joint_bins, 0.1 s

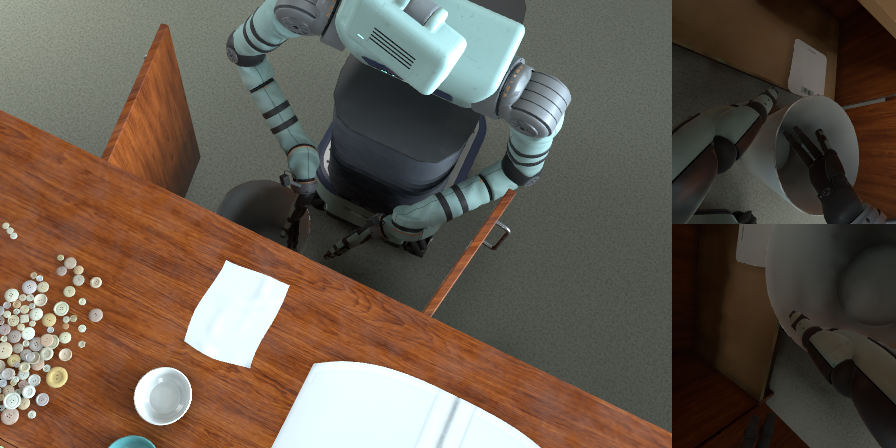R joints 21 36 -56 93 -47 -32 -119, 416 -89 361, 65 76 -6, 29 -32 -90, 24, tips 47 87 62, 22 118 84, 3 129 86. L joints 16 14 -34 98 53 -46 88, 373 -51 407, -17 -96 -22, -66 -6 75, 25, tips 47 -87 63, 22 -121 81, 3 -129 85. Torso joints 21. Camera 981 136 2067, -34 -10 -93, -43 90 6

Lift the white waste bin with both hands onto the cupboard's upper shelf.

120 135 133 139 129 128 132 79 128 128 128 128 128 128 129 128 129 128 128 128 128 128 128 128 78 128 128 128 128 128 128 128 128 128 128
